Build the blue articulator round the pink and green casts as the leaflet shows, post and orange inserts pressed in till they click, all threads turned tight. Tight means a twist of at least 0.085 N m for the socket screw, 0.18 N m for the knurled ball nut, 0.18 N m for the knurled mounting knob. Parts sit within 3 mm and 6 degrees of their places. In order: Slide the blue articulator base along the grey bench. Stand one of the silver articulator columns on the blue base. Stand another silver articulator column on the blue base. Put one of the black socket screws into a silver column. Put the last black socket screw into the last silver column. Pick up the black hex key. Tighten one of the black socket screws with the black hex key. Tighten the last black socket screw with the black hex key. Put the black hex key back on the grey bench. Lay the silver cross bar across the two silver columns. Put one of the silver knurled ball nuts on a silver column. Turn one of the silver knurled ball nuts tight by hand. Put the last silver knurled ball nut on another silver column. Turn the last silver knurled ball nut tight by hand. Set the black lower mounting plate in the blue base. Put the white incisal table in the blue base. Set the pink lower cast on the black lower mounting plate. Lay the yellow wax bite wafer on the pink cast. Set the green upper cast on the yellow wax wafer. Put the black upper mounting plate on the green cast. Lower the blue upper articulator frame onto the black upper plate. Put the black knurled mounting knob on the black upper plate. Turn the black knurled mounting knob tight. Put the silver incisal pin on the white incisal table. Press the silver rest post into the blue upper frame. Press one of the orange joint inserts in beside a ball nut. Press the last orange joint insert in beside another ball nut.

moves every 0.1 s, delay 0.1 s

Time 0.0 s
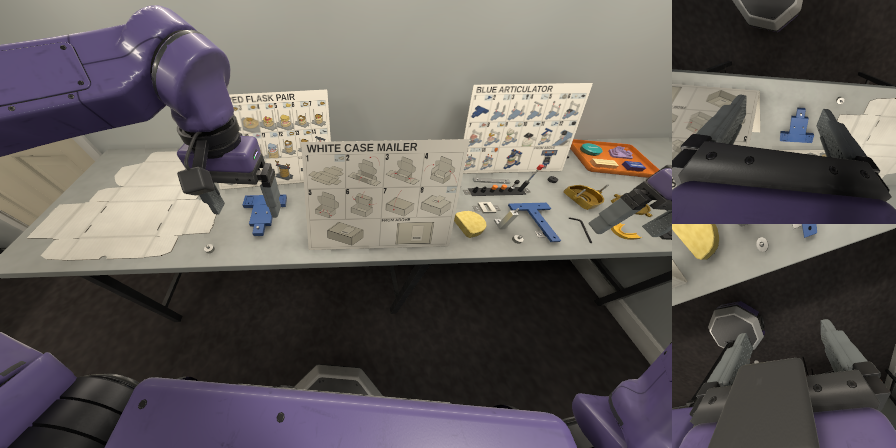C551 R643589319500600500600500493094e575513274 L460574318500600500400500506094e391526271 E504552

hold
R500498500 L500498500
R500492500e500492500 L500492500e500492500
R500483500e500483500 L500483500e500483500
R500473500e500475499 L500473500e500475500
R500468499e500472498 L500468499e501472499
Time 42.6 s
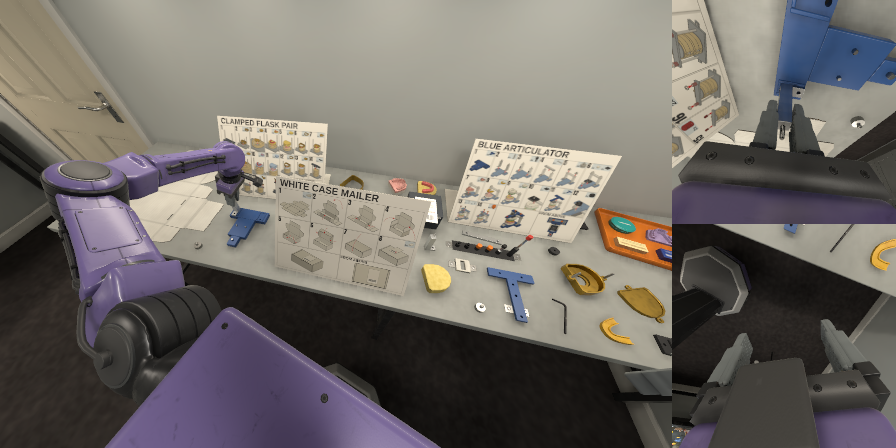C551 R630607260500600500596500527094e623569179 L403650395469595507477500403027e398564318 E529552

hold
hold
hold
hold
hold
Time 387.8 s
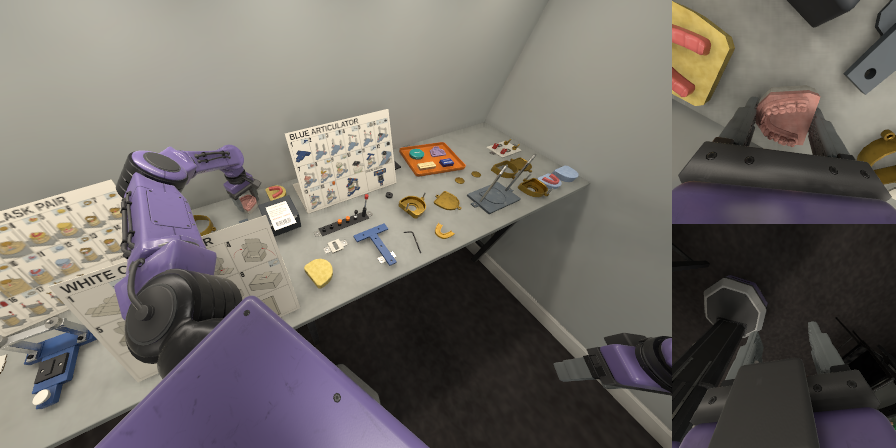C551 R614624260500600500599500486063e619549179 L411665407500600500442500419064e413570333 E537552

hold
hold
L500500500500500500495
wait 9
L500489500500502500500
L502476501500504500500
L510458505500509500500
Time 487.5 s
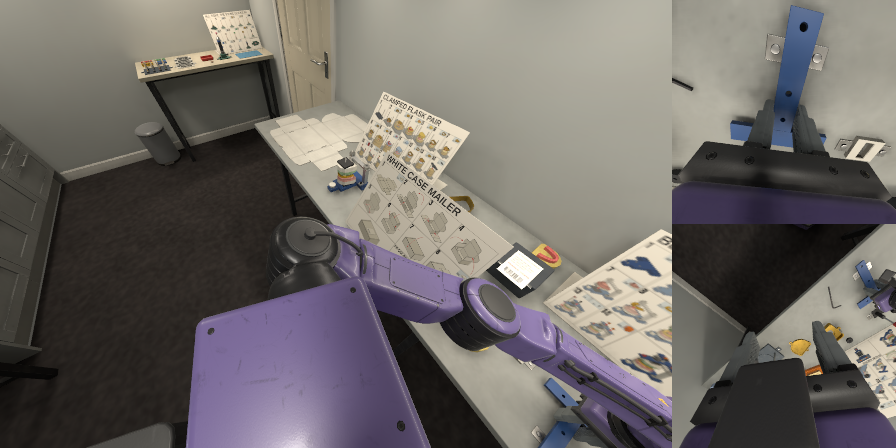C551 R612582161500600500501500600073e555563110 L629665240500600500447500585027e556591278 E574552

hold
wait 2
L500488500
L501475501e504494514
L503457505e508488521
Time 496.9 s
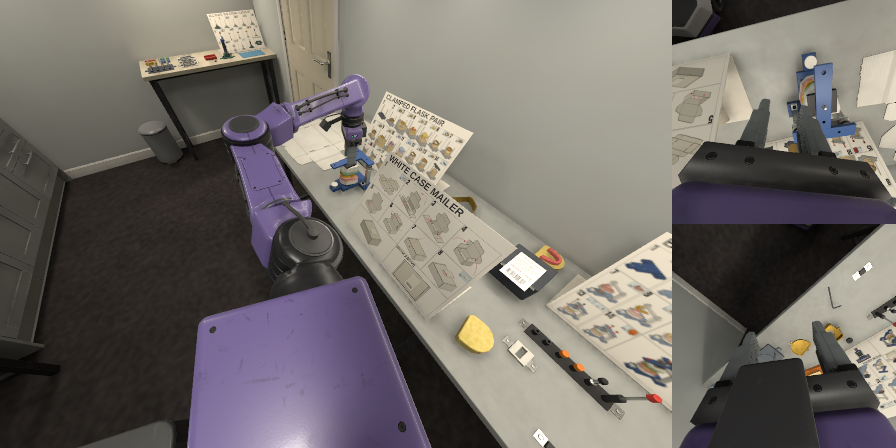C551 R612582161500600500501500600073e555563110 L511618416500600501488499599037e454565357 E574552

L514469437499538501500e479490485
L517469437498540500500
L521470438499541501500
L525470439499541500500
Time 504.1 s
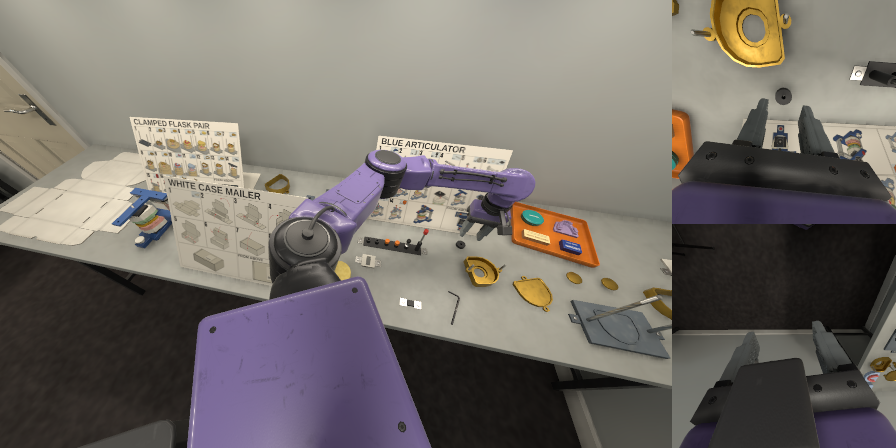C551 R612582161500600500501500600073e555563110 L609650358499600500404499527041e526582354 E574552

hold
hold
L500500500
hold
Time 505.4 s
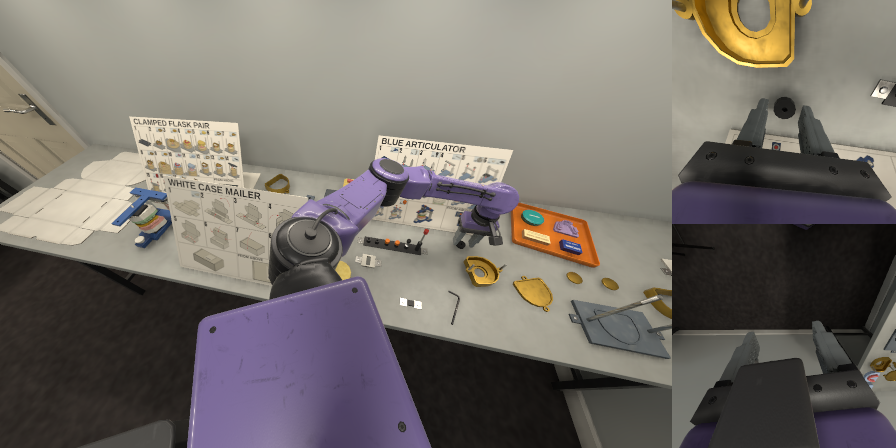C551 R612582160500600500501500600073e555563110 L609663359500600500402500520041e528588351 E574552

hold
hold
hold
L500500500500500500460
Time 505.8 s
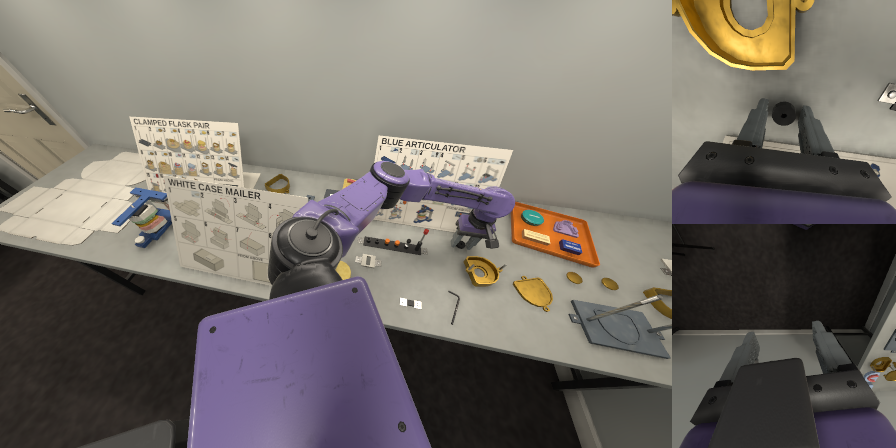C551 R612582161500600500501500600073e555563110 L609665359500600500402500520041e528588351 E574552

hold
hold
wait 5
L500490500500501500500e496499502
L499478500500503500500e495495505
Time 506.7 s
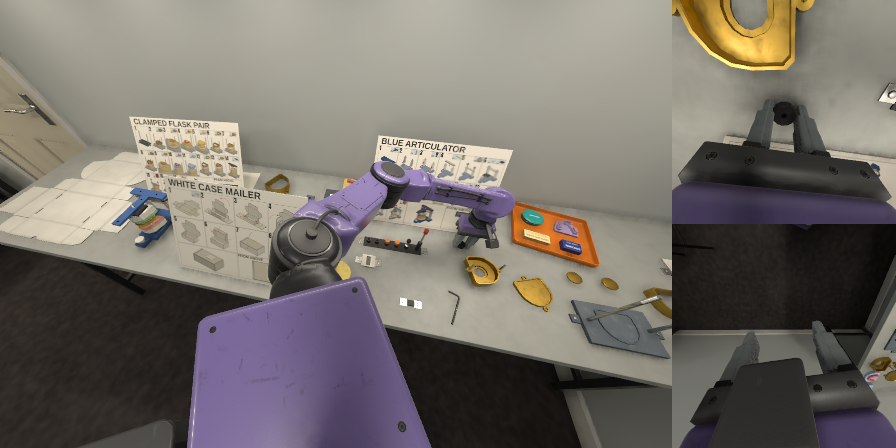C551 R612582161500600500501500600073e555563110 L609665359500600500402500520029e528588351 E574552

L497461499500507500500e492488509
L494449496500511500500e488481512
L488441491500515500500e483477515
L482439487500518501500e477476516
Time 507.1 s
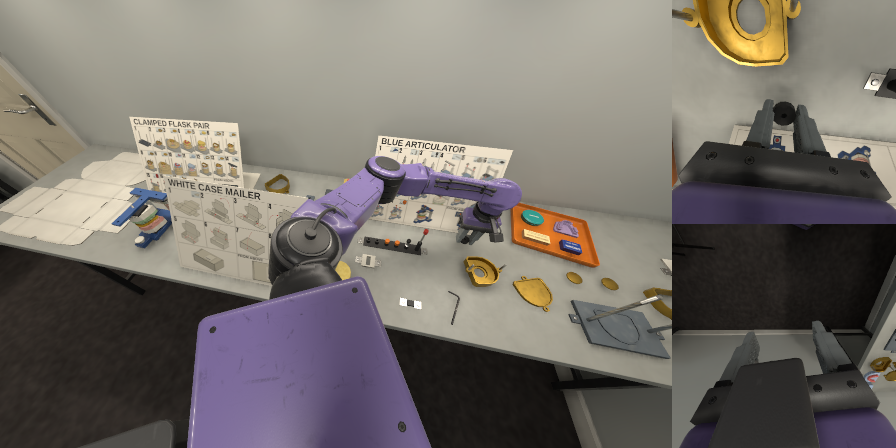C551 R612582161500600500501500600073e555563110 L608653358501600500404501528029e524583355 E574552

L475441483500520501500e475479516
L471444481500522501500
L468448479500523501500
L467451478500523501500
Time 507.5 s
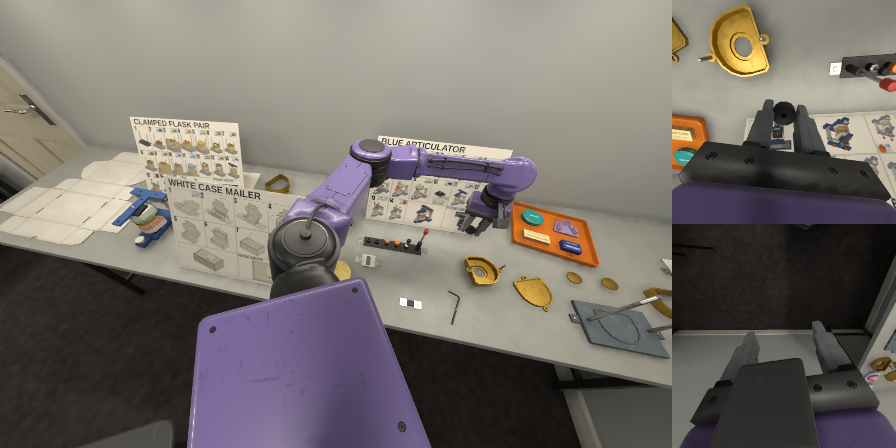C551 R612582161500600500501500600073e555563110 L600633353501600501413501549029e514576360 E574552

L466454477499523502500
L466455476499523502500e478486507
L465455475499524502500e478489506
L463455475500524501500
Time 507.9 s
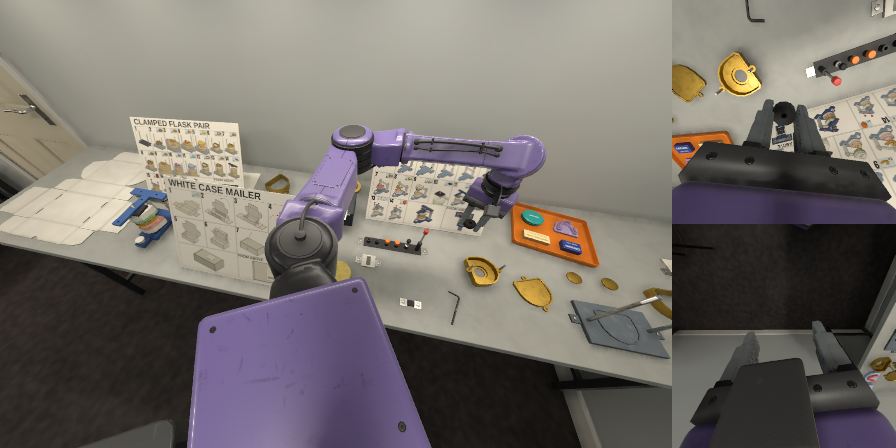C551 R612582161500600500501500600073e555563110 L589617345501600500429500571029e506571363 E574552

L461454474500523501500
L460453473500521501500
L461454473500519501500
L464457475500516501500
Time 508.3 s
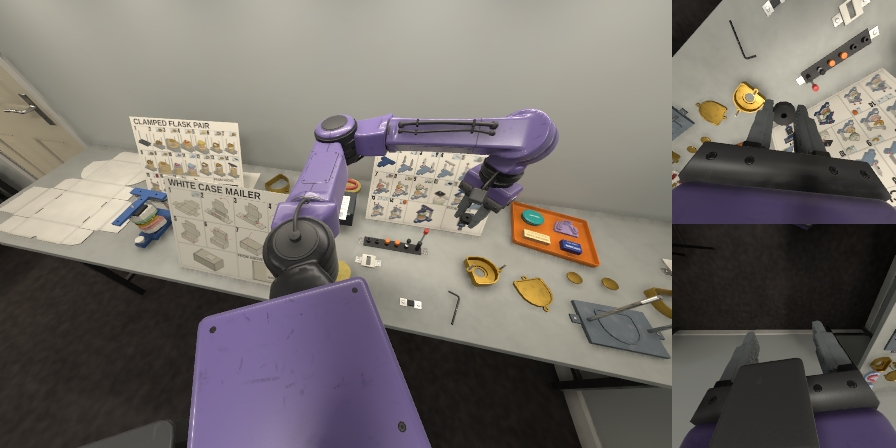C551 R612582160500600500501500600073e555563110 L578603337501600501448500585029e500567364 E574552

L470465480499512501500
L478475485499508502500
L487486491
hold
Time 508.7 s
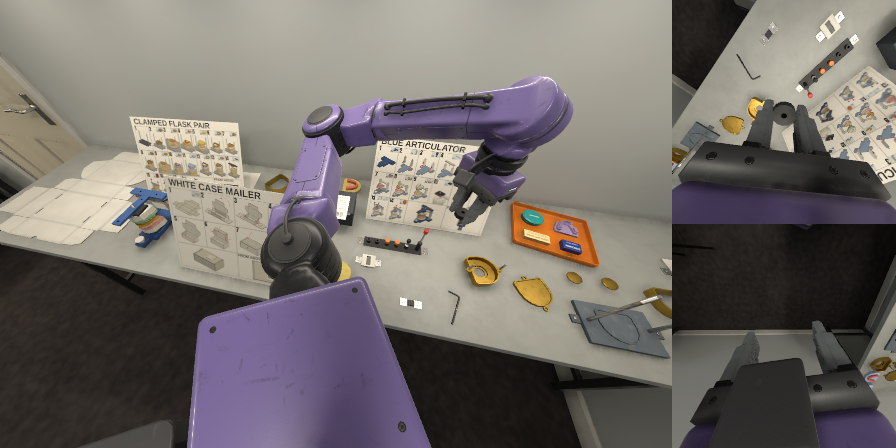C551 R612582161500600500501500600073e555563110 L567591330501600500462500592029e495563365 E574552

hold
hold
hold
hold
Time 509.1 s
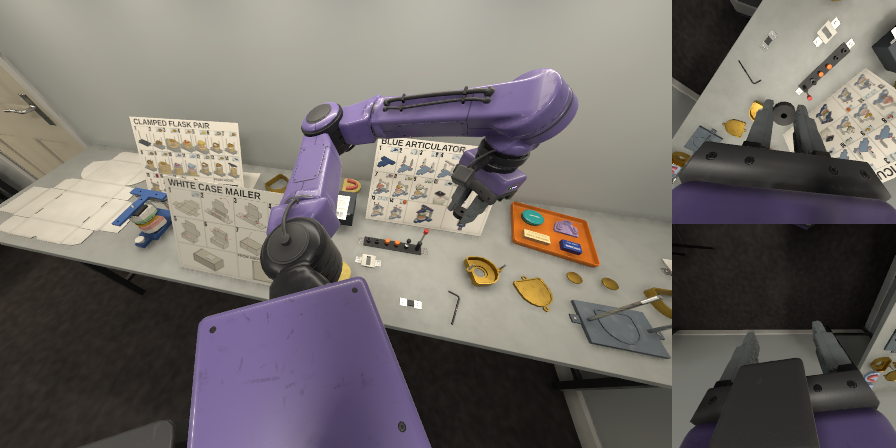C551 R612582161500600500501500600073e555563110 L566589329500600500463500593029e495562364 E574552

B494500507
B485500518
L498499500 B473499534
R495498501 B462498547
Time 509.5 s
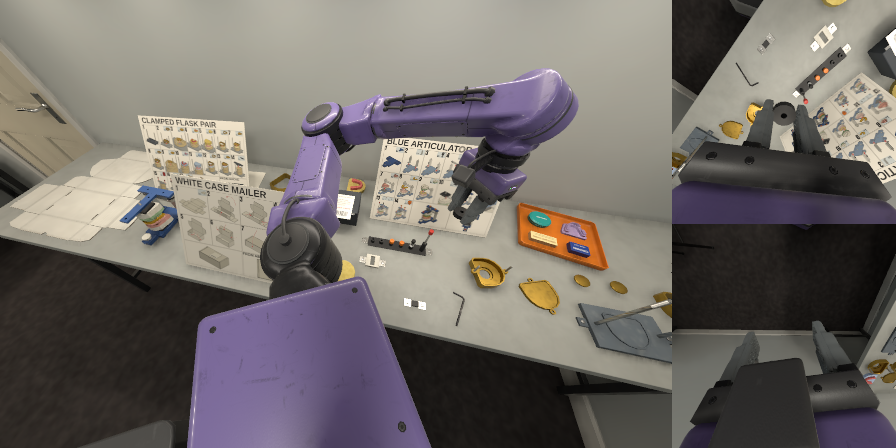C551 R611582161500600500501500600073e553563110 L565590329499600500463500593029e493562364 E574552

L494498501 B452497559
R496498501 B444497567
R499499500 L497499500 B438496574
B433495579
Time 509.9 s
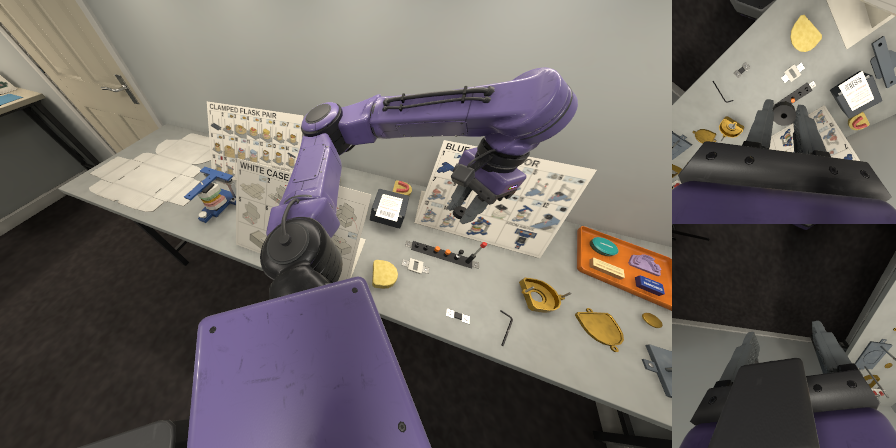C551 R612582161500600500501500600073e555563110 L565589329500600500463500593029e495562364 E574552

L498499499 B431495583
B432495581
B435495578
B439496573
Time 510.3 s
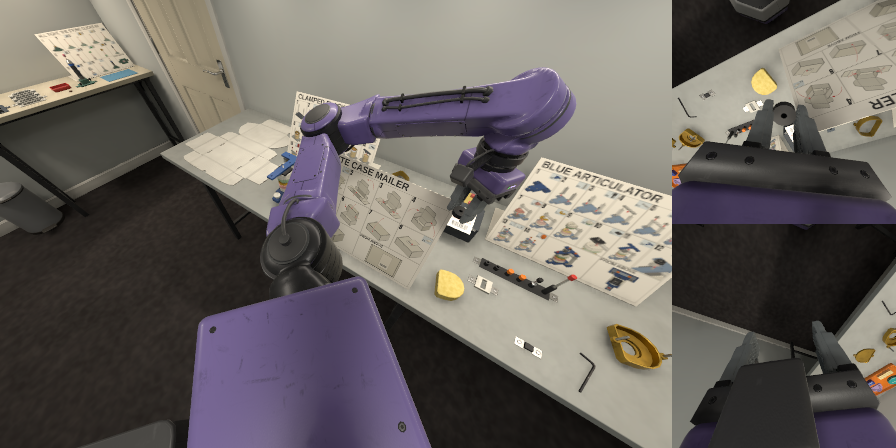C551 R612581161500600500501500600073e556563109 L565589329500600500463500593029e502562365 E574552

B445496564
L503500498 B453497554
B463498543
R502501499 B475499528
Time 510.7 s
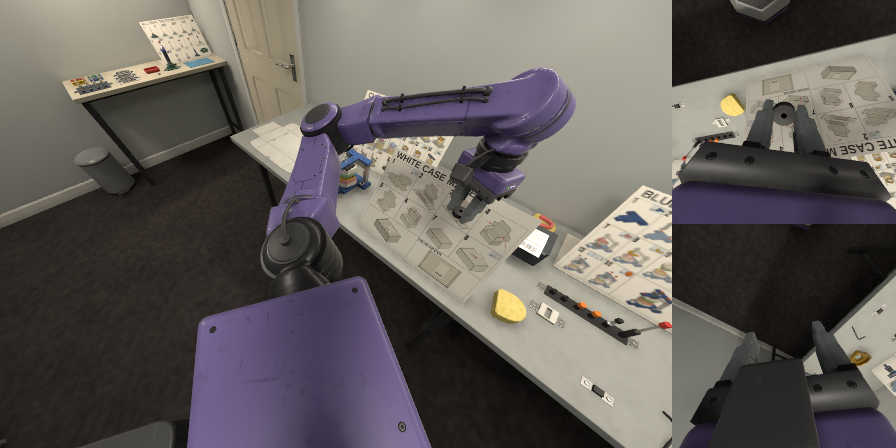C551 R612581161501600500501500600073e557563110 L566589329500600500463500593029e496562365 E574552

L504501499 B487499515
R503502498 B497499508
B505499513
B511500527
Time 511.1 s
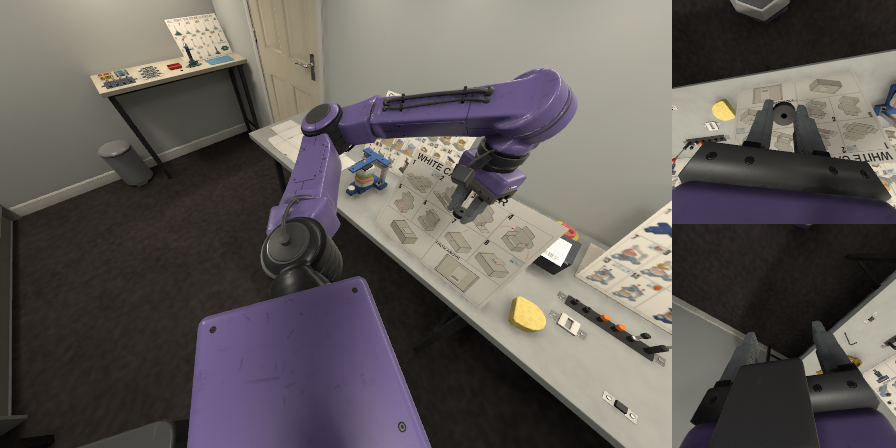C551 R612582161500600500501500600073e555563111 L566589329500600500463500593029e495562365 E574552

R501500502 B517500543
B521500555
R501499504 L500501503 B525501564
R502500502 B529501574
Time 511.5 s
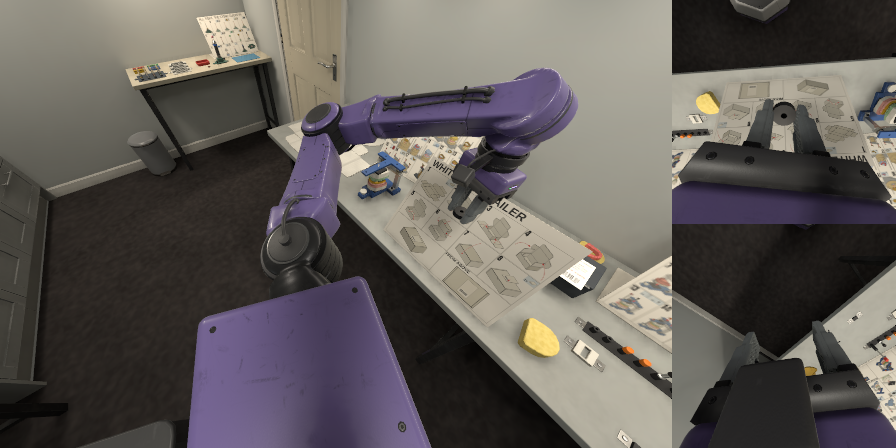C551 R612582161500600500501500600073e555563110 L566589329500600500463500593029e495562365 E574552

L500500501 B532502581
R501500501 B533502586
B534503589
B534503587
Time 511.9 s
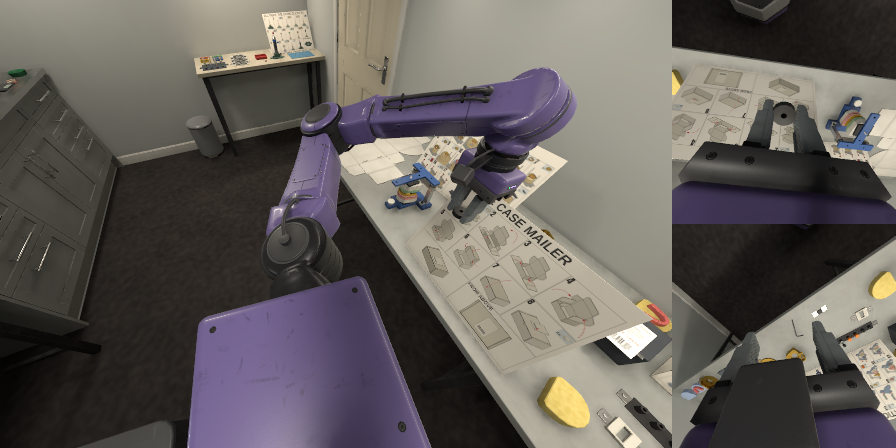C551 R612582161500600500501500600073e550563109 L565589330500600500463500593029e496562364 E574552

R499499502 B533503584
B531502578
B528502570
B524502561
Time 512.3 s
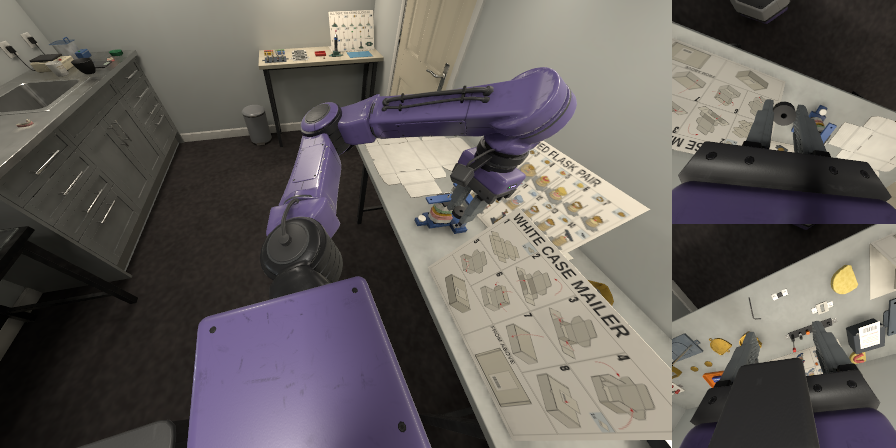C551 R612582161500600500501500600073e551563108 L565589329500600500463500593029e496562364 E574552

R498500499 B519501550
R498499499 B514501536
R497499498 L499499499 B509501521
R498499497
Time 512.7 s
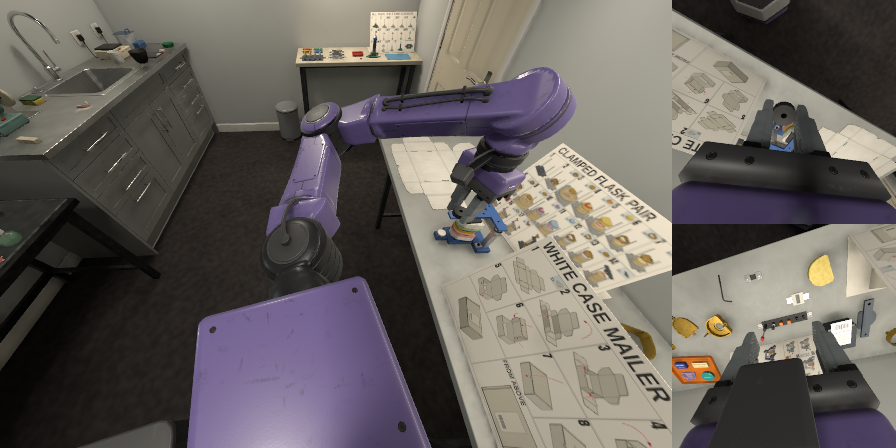C551 R612581161500600500501500600073e555563110 L565589329500600500463500593029e494562364 E574552

R498500496 L500499497
hold
hold
hold
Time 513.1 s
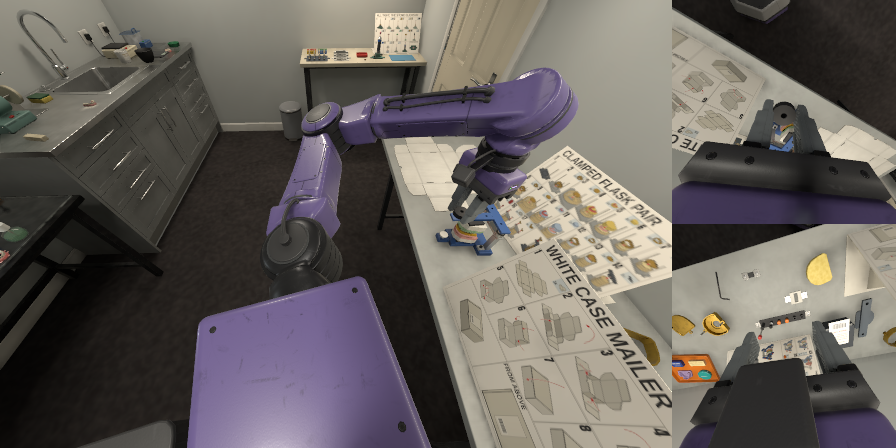C551 R612582160500600500501500600073e555563111 L566589329500600500463500593029e495562365 E574552

hold
hold
hold
L507505506500497500500 B500500500
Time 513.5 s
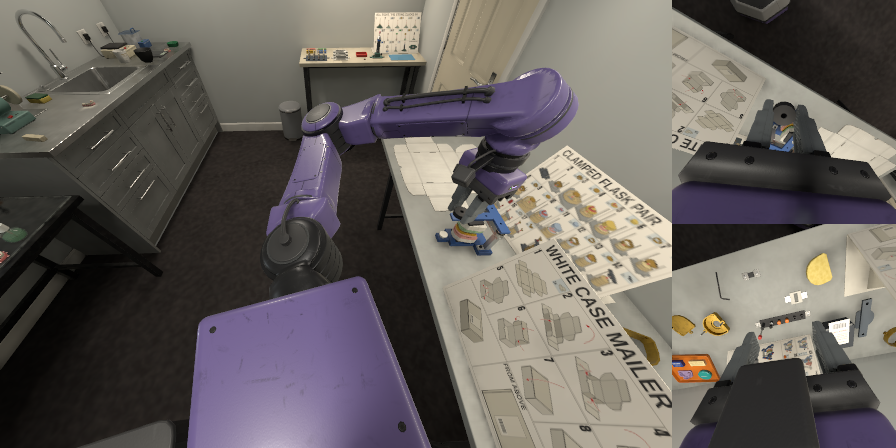C551 R612582160500600500501500600073e555563110 L566589329500600500463500593029e495562364 E574552

L515511513500493500500
L526518522500486500500
L532521527500481500500
L534523528500477499500
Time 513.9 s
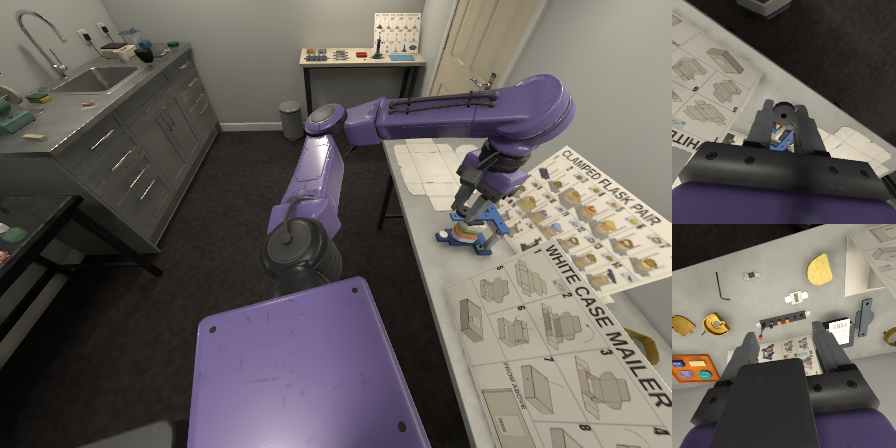C551 R612582160500600500501500600073e555563110 L571593334499600500454500589029e497563364 E574552

L532522527500476499500
L530521525501476499500e515508498
L528519524501476499500
L528519524501475499500
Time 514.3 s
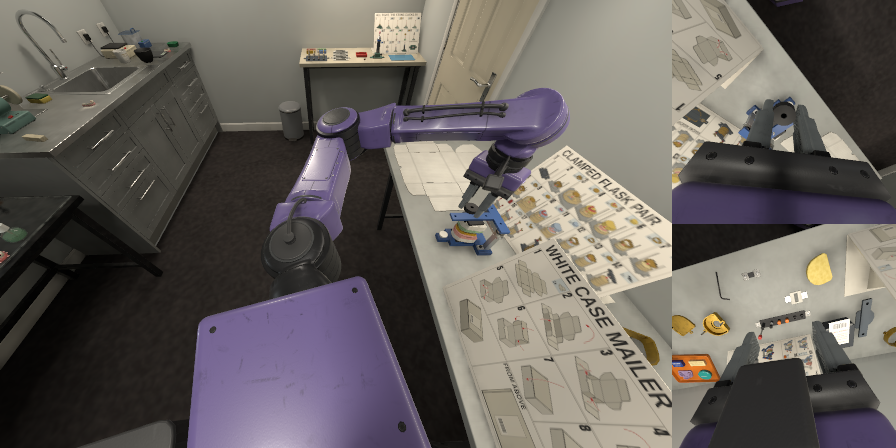C551 R612582160500600500501500600073e555563110 L583601344499600499429500571029e504565363 E574552

L527519523501475499500
L527519523500475499500
L527519522500475499500
L527519523500475499500
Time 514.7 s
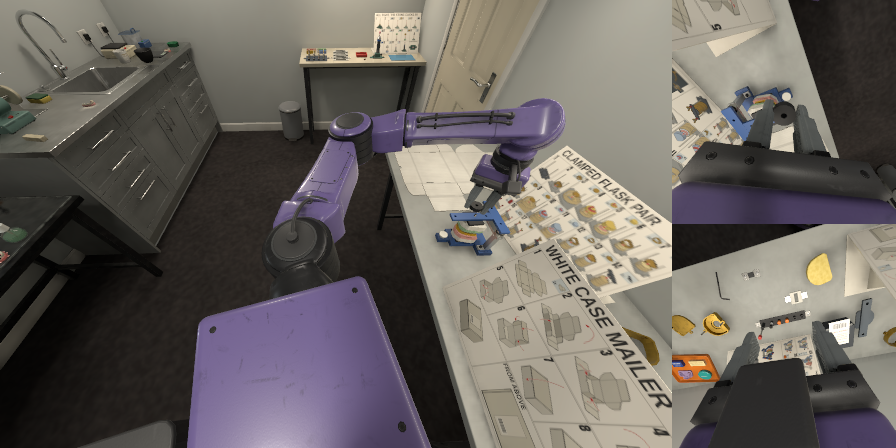C551 R612582160500600500501500600073e555563110 L592608351500600499412500547029e510566362 E574552

L527520524501475499500
L529522525501476499500e524508491
L530524526501476499500
L531529525500477499500
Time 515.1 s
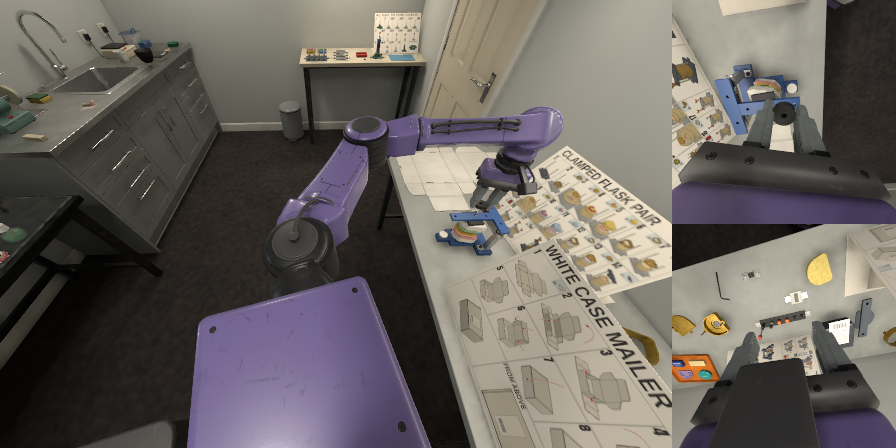C551 R612582160500600500501500600073e555563110 L601615360500600500402500521029e518568359 E574552

L529533524501478499500
L521534518501484500500
L512529511501490499500
L505519504
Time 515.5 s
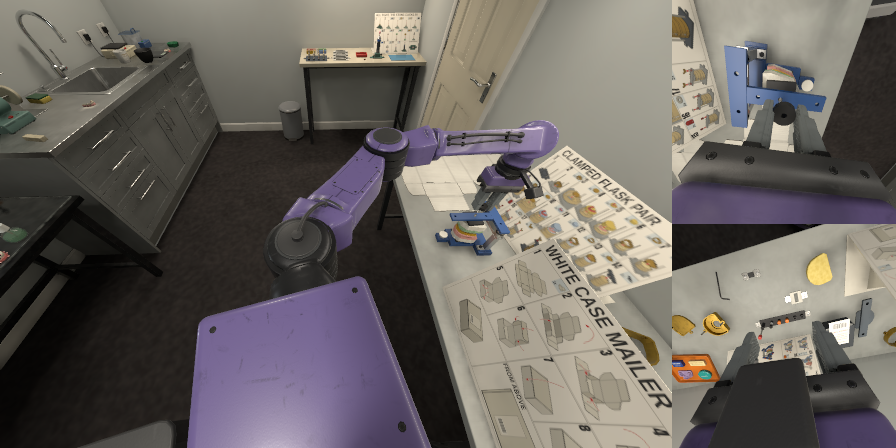C551 R612582160500600500501500600073e555563110 L609626366499600500400499500029e526571354 E574552

L501509501500498499500
hold
hold
hold
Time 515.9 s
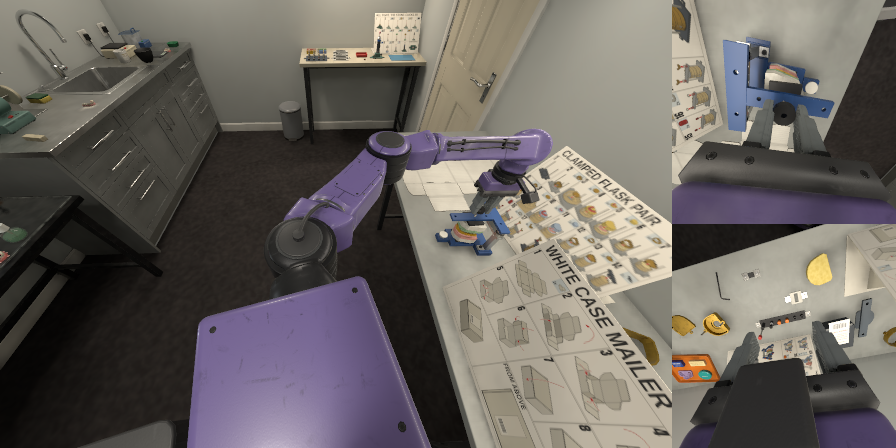C551 R612582160500600500501500600073e555563110 L610628367500600500400500499029e527572354 E574552

hold
L500502500
L500504500
L500507500
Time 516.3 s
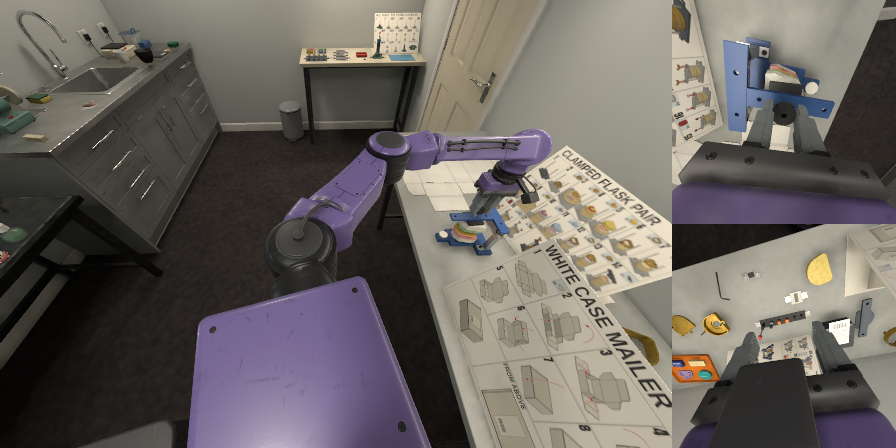C551 R612582160500600500501500600073e555563110 L610629367500600500400500499029e527572354 E574552

L500507500
L500508500
L500507500e499505500
L500507500e499505500
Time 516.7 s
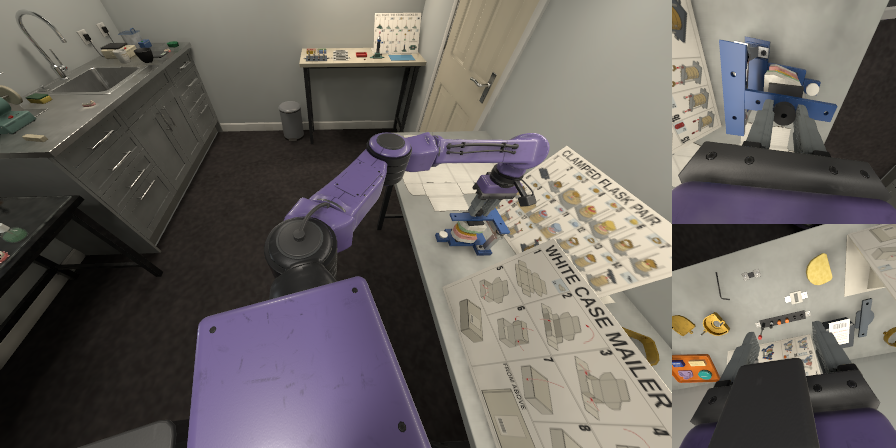C551 R612582160500600500501500600073e555563110 L610631367500600500400500499029e527573354 E574552

Le500504500
hold
L500500500
hold
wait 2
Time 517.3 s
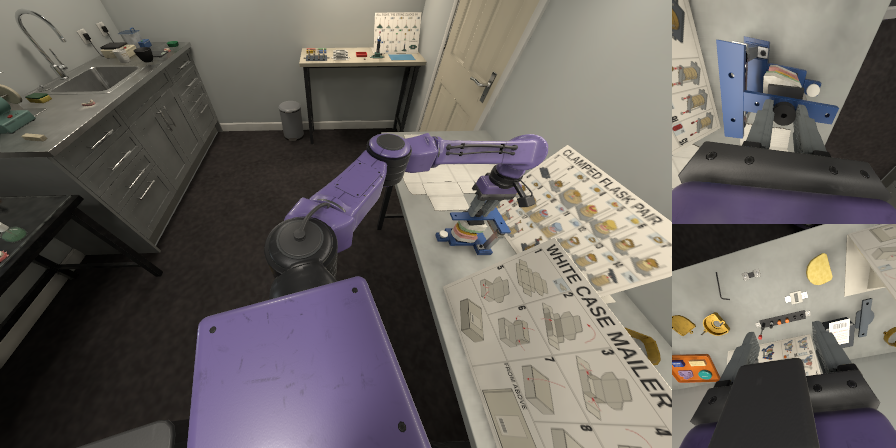C551 R612581160500600500501500600073e555563110 L610631367500600500400500499029e527573354 E574552

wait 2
L500503500
L500505500500502500500
L500506500500511500500
L500506500500525500500
L500506500500544500500
L500506500500560501500e499509499
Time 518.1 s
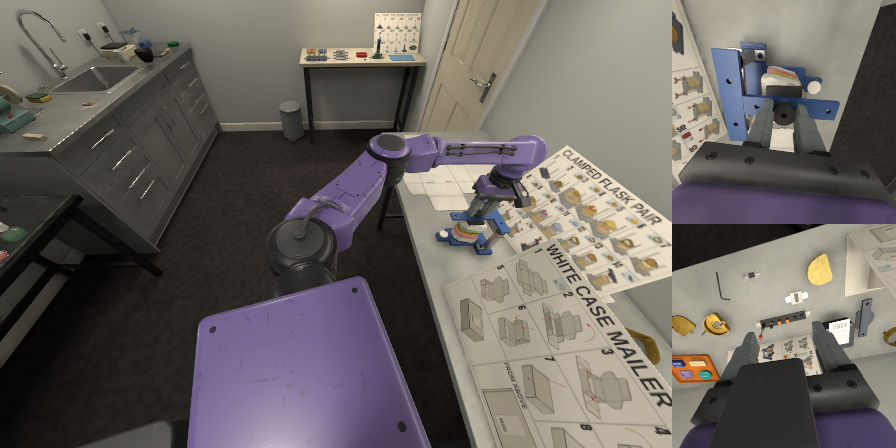C551 R612581161500600500501500600073e556563111 L610632367501600500402501522029e527573355 E574552

L500506500500571501500e500511499
L500506501500575501500e500510499
L500506501500576500500e499509500
L500506501500575500500e499509500
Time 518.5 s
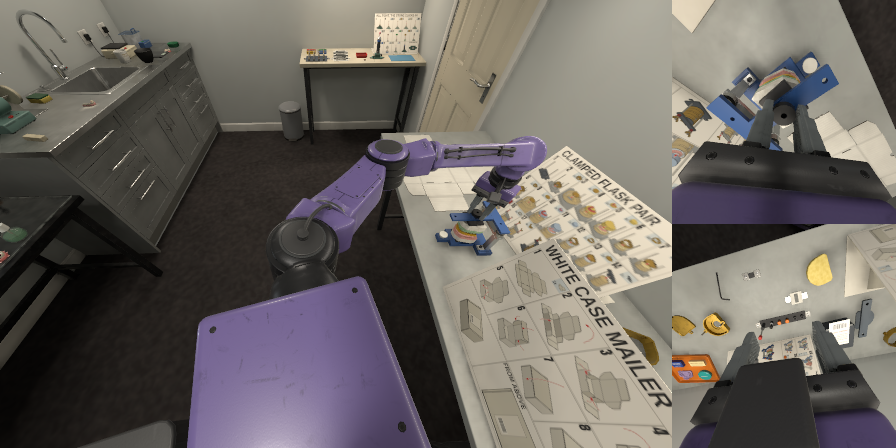C551 R612581161500600500501500600073e555563111 L610632367500600500450500587029e527576354 E574552

L500506501500576500500e498508500
L500506501500576501500e500510498
L500506501501576500500
L500506501501576500500
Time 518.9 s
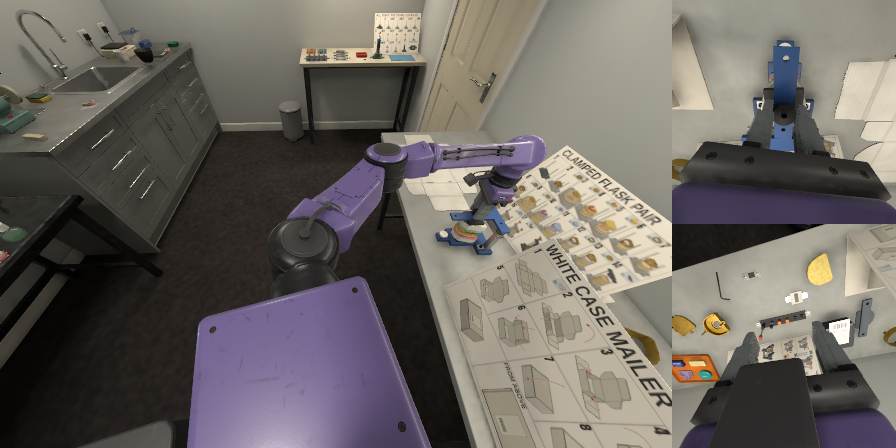C551 R612582161500600500501500600073e555563111 L610632367500600500535500594029e527579354 E574552

L500506501500576500500e501509499
L501506501500576501500e500508498
L501506501500575501500e501511497
L501506501500575500500e500510498
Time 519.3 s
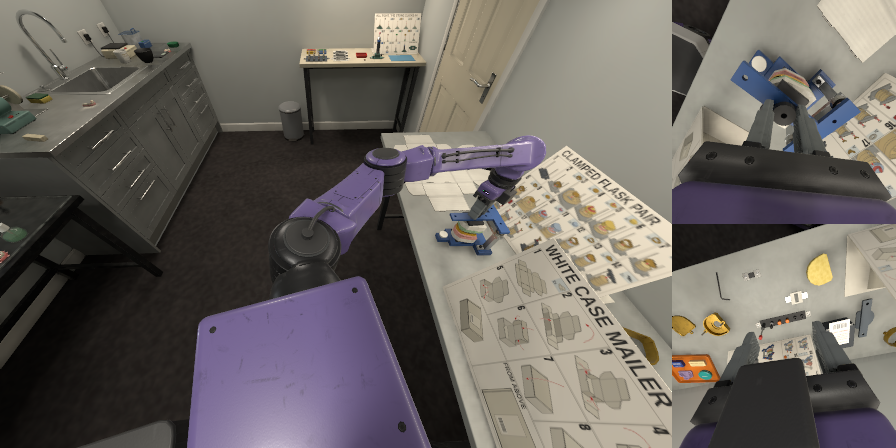C551 R612581160500600500501500600073e555563111 L610632367500600500594500533029e528581354 E574552

L501506501500576500500e500510498
L501506501500576500500e498507499
L501506501500576500500e499507499
L501506501500576500500e498507499
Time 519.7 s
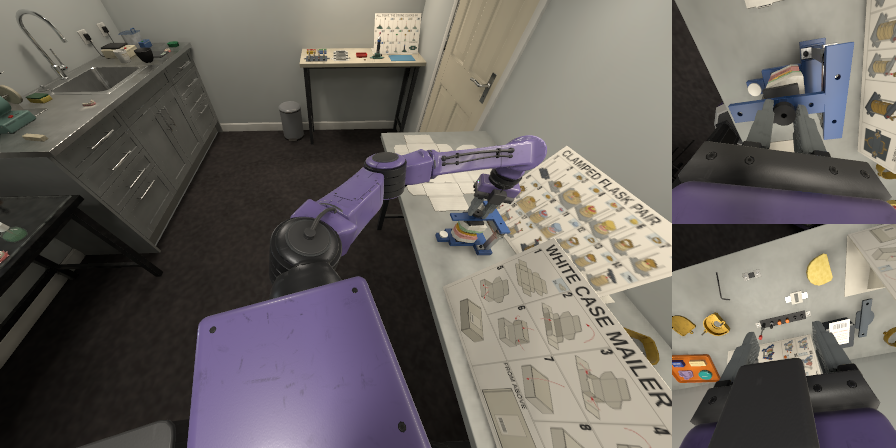C551 R612581160500600500501500600073e556563111 L610632367500600500586500449029e528583353 E574552

L501506501500576500500e501509498
L501506500500572500500e500508498
L501506500500555500500e498506499
L500506501500535500500e499505500
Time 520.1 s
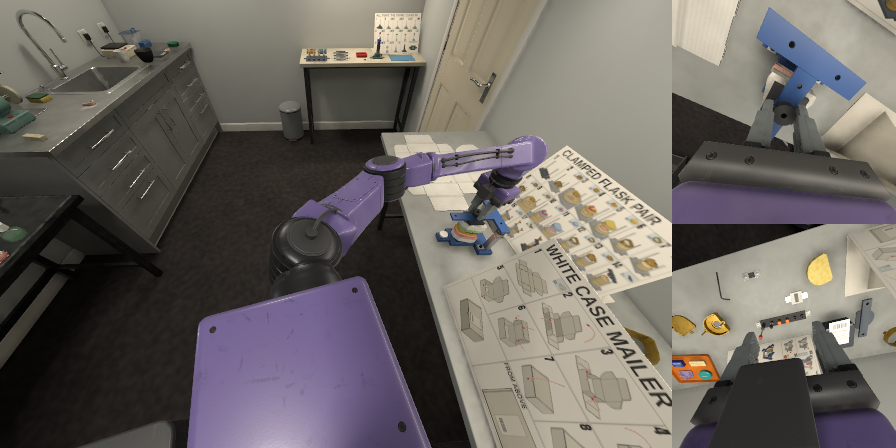C551 R612581161500600500501500600073e556563111 L610632367500600500528500404029e528584353 E574552

L500506501500520500500
L500506501500514500500
L501506501500512500500
L501506501500511500500
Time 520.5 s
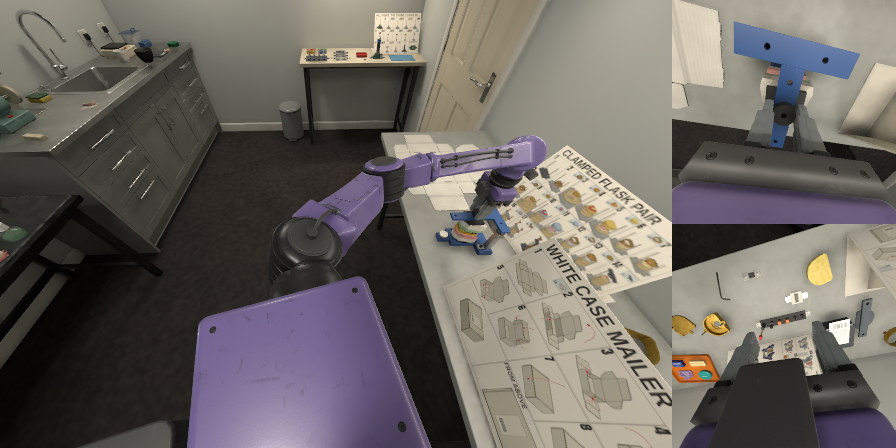C551 R612581161500600500501500600073e556563111 L610632367500600501501501400029e528585353 E574552

L501506501500508500500
hold
hold
hold
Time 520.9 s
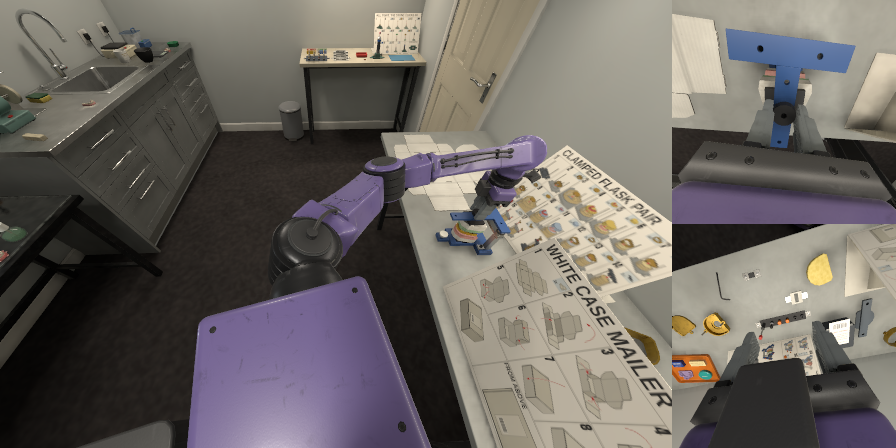C551 R612581161500600500501500600073e556563111 L610632367500600501494501400029e528585353 E574552

L500503501
L500500501500499500510
L500499501500490500500
L501498501500477500500
L500497500500458500500e502496500
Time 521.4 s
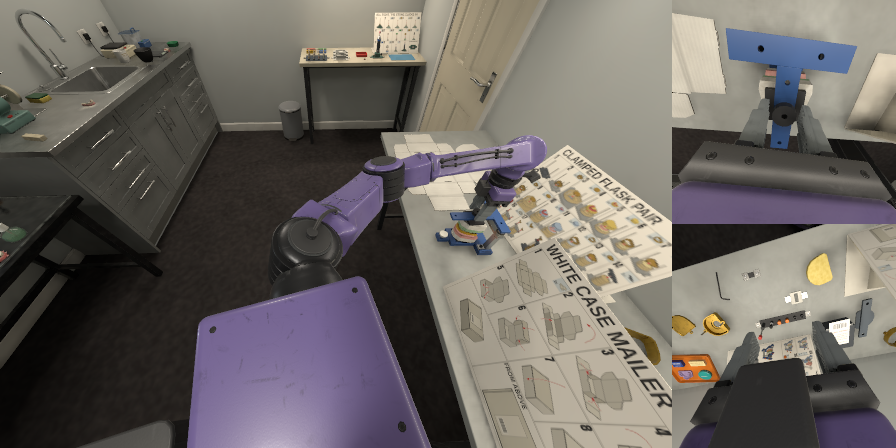C551 R612581160500600500501500600073e555563110 L610632367500600500496500400039e527585352 E574552

L500498499500443500500
L500499499500434500500e500497500
L500500500500430500500
L500500501500429500500
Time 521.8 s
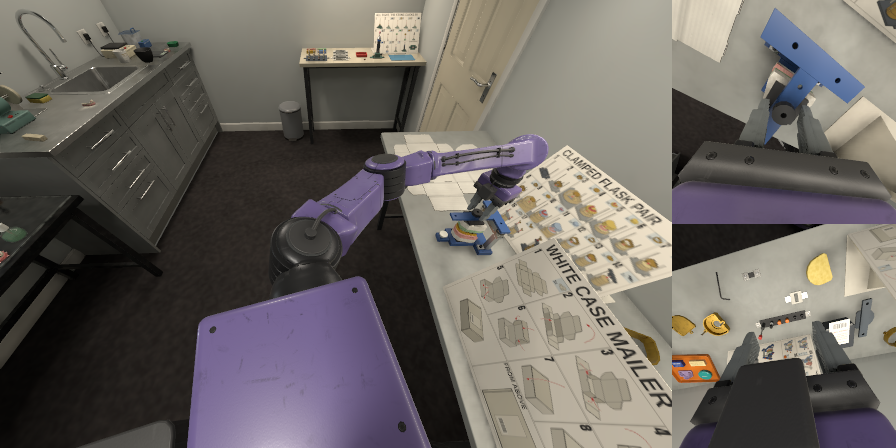C551 R612581160500600500501500600073e555563110 L610631367500600500559500420039e528583353 E574552

L499500501500429499500e498494503
L499500500500429499500
L499500500500429500500e497496501
L499500500500429500500
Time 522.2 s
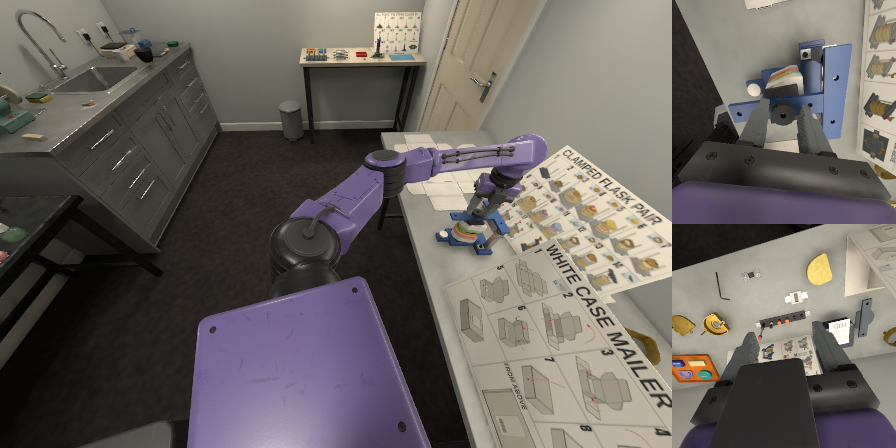C551 R612581160500600500501500600073e555563110 L610632367500600500599500490039e527581354 E574552

L500500500500429500500e500494501
L500500500500430500500
L500500500499429500500e499496500
L499499500500429500500
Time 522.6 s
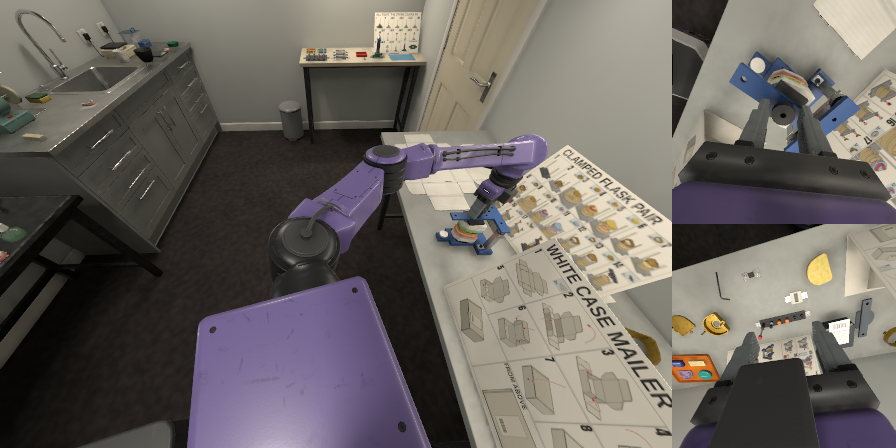C551 R612581160500600500501500600073e555563110 L610631367500600501575500566039e527578354 E574552

L499500499500429500500
L500500499500429500500e499495500
L500500500500429499500
L500500500500429499500
